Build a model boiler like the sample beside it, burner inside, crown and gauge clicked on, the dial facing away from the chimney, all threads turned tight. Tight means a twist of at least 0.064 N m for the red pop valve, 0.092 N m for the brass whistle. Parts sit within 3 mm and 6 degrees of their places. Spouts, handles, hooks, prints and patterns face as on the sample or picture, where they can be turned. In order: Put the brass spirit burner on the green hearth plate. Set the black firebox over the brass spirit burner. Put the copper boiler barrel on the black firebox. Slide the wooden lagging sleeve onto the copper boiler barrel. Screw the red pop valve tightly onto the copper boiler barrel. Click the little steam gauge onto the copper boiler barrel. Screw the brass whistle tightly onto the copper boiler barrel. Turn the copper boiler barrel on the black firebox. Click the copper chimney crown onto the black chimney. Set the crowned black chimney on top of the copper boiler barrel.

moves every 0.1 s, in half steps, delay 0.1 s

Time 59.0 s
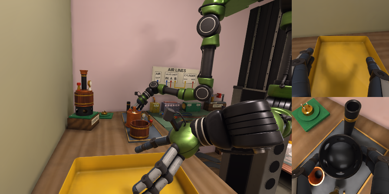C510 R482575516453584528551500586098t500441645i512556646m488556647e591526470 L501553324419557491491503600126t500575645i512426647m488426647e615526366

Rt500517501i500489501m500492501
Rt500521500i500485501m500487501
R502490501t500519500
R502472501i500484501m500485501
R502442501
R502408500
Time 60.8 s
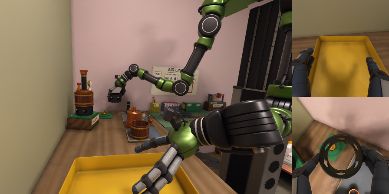C510 R442547514459584536566500575094t500445646i512556647m488556647e558522482 L500553324419558491491503600126t500575645i512426647m488426647e615526366

R406582495500514502500
R436586497500510502500
R465580498500508502500
R487568499
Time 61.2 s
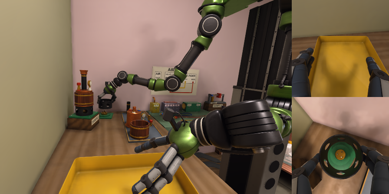C510 R425563514462584539572500569094t500445646i512556647m488556647e544515483 L500553324419558491491503600126t500575645i512426647m488426647e615526366

R500546500
R504524501
hold
hold
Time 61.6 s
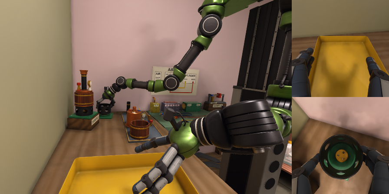C510 R425569514462584540573500568094t500445646i512556647m488556647e543515483 L501552324419558491491503600126t500575645i512426647m488426647e615526366

hold
hold
R504496499
hold
R505494497
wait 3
